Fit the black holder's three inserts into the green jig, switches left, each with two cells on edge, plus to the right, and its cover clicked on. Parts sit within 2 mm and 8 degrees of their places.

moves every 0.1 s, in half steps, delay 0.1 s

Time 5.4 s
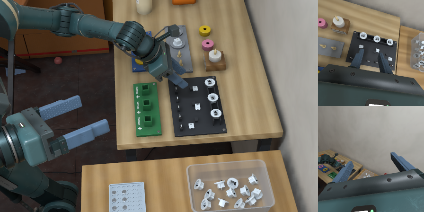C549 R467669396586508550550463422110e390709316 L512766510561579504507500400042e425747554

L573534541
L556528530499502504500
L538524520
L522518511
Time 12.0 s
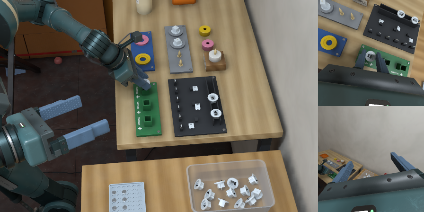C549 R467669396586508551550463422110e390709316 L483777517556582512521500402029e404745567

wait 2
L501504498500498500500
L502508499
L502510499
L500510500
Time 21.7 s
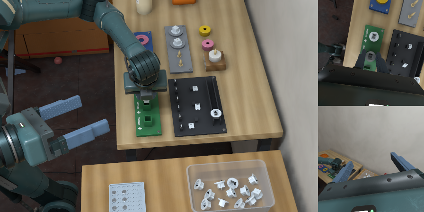C549 R467669396586508551550463422110e390709316 L482776503497592539600501507029e447727547

L500510500e503488503
L501512498e502494501
L500512500e501492502
L500512500e504490501
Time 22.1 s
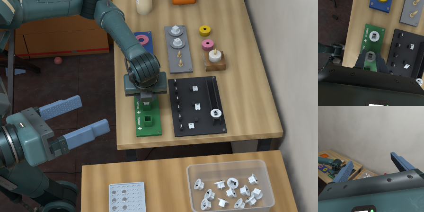C549 R467669396586508551550463422110e390709316 L482778504497592539600501507029e447725548

L500510500e504490501
L500510500
L500508500
hold
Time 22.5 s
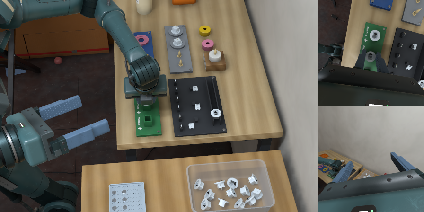C549 R467669396586508550550463422110e390710316 L482780504496592539600501507029e448723548

hold
hold
L500500500500500500511
hold
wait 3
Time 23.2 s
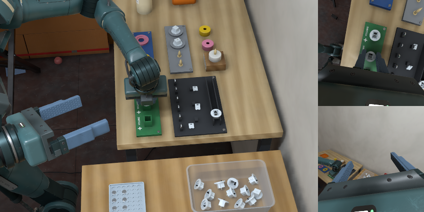C549 R467669396586508551550463422110e390710316 L482781504497592539600501507029e448724548

hold
hold
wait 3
L505482497500504500503
L514468496501512498500
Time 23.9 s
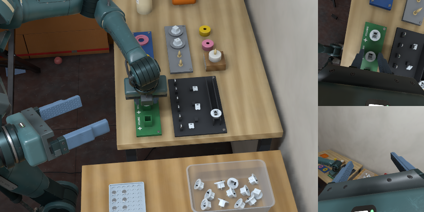C549 R467669396586508551550463422110e390710316 L482781504497592539600501507040e448724548

L538468491503532497500
L560480487506552494500
L576488484509566492500
L579492482509570492500
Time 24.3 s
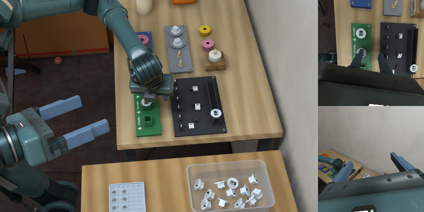C549 R467669396586508550550463422110e390710316 L492775502510591541598498480043e450720546

L581494481509570492500
L579496480509570492500
L577498480509570492500
L580500478509572492500
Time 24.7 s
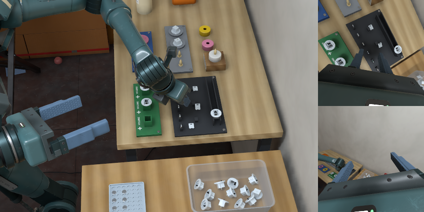C549 R467669396586508550550463422110e390710316 L508774497534587535576496435043e453717544

L578502478507570492500e501486502
L575502479507568492500e501484504
L567502481507560492500
L555506483506552494500
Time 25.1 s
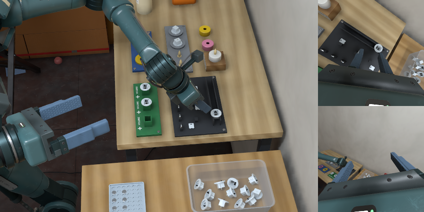C549 R467669396586508550550463422110e390709316 L524774493552583518535498406043e453714544

L541506488504540495500
L528506492503528497500
L516508496501516498500
L509512497500508500500
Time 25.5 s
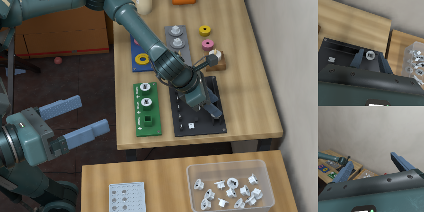C549 R467669396586508550550463422110e390709316 L532775490558581506510500401043e453714544

hold
hold
hold
L499510502
L499518502
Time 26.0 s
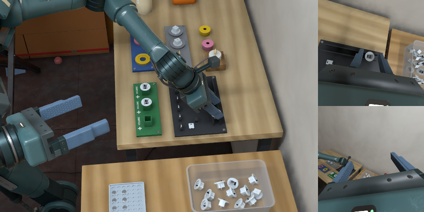C549 R467669396586508551550463422110e390709316 L533777490558581505508500400043e453715543

L498520499
L501512498
L500508500
L500506500
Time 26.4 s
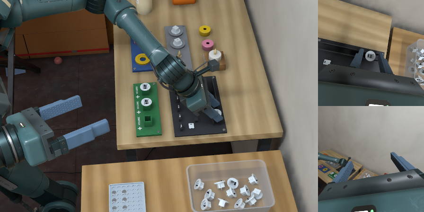C549 R467669396586508551550463422110e390709316 L533780490558581505508500400043e453716543

hold
L500502500
L500502500500500500482
hold
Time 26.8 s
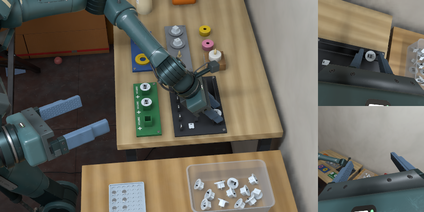C549 R467669396586508551550463422110e390709316 L533781490558581505508500400043e453717543

hold
hold
hold
hold
L500500500500500500494
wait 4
L500478500
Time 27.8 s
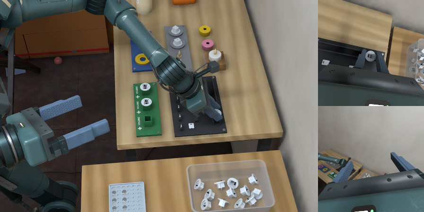C549 R467669396586508551550463422110e390709316 L533781490558581505508500400029e453717543

L494460500
L459456498
L420472494
L395484493e471490546
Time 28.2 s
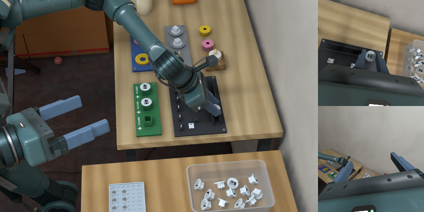C549 R467669396586508551550463422110e390709316 L530775490558581504508500400029e452714545

L390494491500500500500e474492538
L388498491
L387502493
L399504494
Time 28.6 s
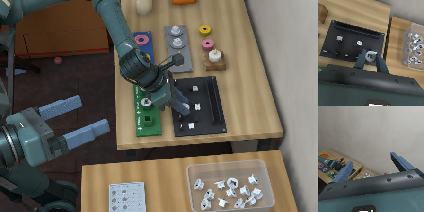C549 R467669396586508551550463422110e390709316 L507773488559581504508500400029e446713554

L416506493
L439508496
L457508497
L471508498e499498502
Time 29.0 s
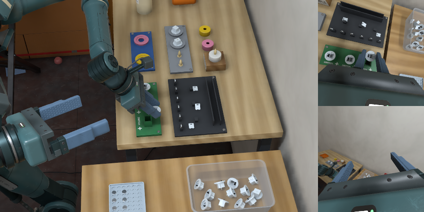C549 R467669396586508551550463422110e390709316 L489773488559581505508500400029e443715558

L482510499e501500498
hold
hold
hold
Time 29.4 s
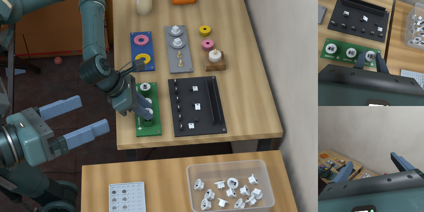C549 R467669396586508551550463422110e390709316 L485775487558581505508500400029e442716558

L501504498
L501508498
L500512500
L500512500
L500512500
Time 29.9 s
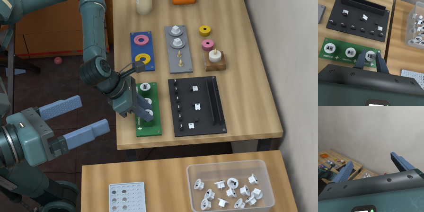C549 R467669396586508551550463422110e390709316 L485776487558581505508500400029e442716558

L500510500
L500512500
L500512500
L500510500
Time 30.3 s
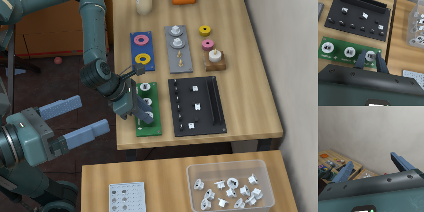C549 R467669396586508551550463422110e390709316 L485779487558581505508500400029e442717557

L500508500
L500506500
hold
hold
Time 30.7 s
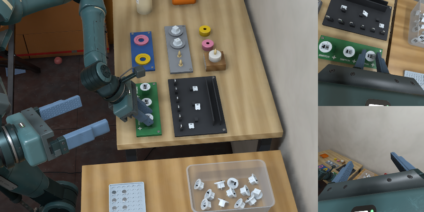C549 R467669396586508551550463422110e390709316 L485781487558581505508500400029e442718557

L500500500500500500511
hold
hold
hold
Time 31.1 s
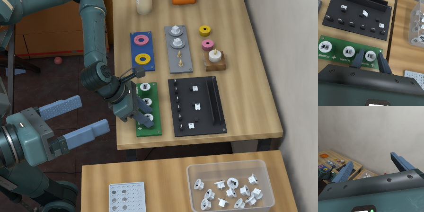C549 R467669396586508551550463422110e390709316 L485781487558581505508500400040e442718557

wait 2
L502484499500504500472
L507470498500512500500
L516472495500534500500
L526484489500554500500
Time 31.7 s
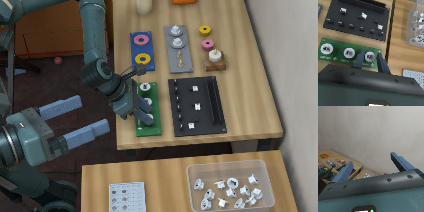C549 R467669396586508551550463422110e390709316 L486778487559581502504500400030e442717558

L535492488500566500500e473464534
L533496487501570502500
L533498487501572502500
L533498487500572500500
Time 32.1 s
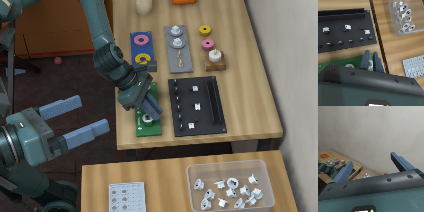C549 R467669396586508551550463422110e390709316 L492776484553582478462500407012e437710564

L531500488500566500500e507470498
L529500488500560500500e519470487
L526500489500558500500e522482482
L526502491500558500500
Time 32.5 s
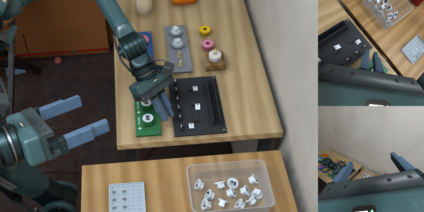C549 R467669396586508551550463422110e390709316 L499775482537582456424499435012e438704564

L524504491500558500500
L521504487500554500500
L517506491500550500500
L515506492498540499500
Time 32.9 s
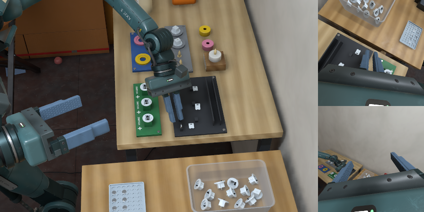C549 R467669396586508550550463422110e390709316 L504776480517582445405499469012e443706559

L512508495498528499500
L507512498500518500500
L502514499
L500510500
